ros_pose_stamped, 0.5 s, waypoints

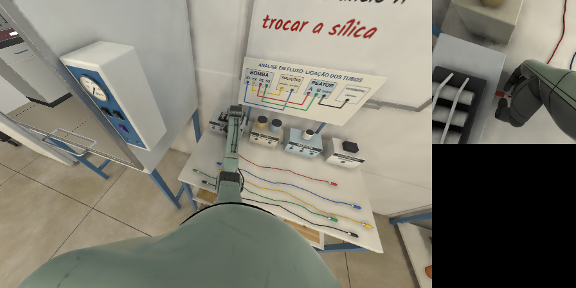R 727 169 43, 30 61 -73, -16 -72 -67, 9, tips 22 36 129, 23 77 130, 8 52 89, -13 48 80. Base. Camera 102 25 756, 58 21 -79, 34 -94 0
pose: {position: {x: 0.7273, y: 0.1686, z: 0.0426}, orientation: {x: -0.921, y: 0.132, z: -0.115, w: 0.348}}
gripper: {position: 0.0091}
thumb: {thumb_x: 0.0222, thumb_y: 0.0360, thumb_z: 0.1287}
index: {index_x: 0.0234, index_y: 0.0766, index_z: 0.1303}
middle: {middle_x: 0.0082, middle_y: 0.0520, middle_z: 0.0890}
ring: {ring_x: -0.0134, ring_y: 0.0482, ring_z: 0.0797}
base: {forward: 0.0000, left: 0.0000, turn_left: 0.000}

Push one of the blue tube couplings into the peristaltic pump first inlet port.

pose: {position: {x: 0.6727, y: 0.1602, z: 0.0525}, orientation: {x: -0.942, y: -0.018, z: -0.122, w: 0.312}}
gripper: {position: 0.0121}
thumb: {thumb_x: 0.0222, thumb_y: 0.0340, thumb_z: 0.1287}
index: {index_x: 0.0235, index_y: 0.0786, index_z: 0.1303}
middle: {middle_x: 0.0082, middle_y: 0.0526, middle_z: 0.0888}
ring: {ring_x: -0.0134, ring_y: 0.0482, ring_z: 0.0798}
base: {forward: 0.0002, left: 0.0000, turn_left: -0.001}
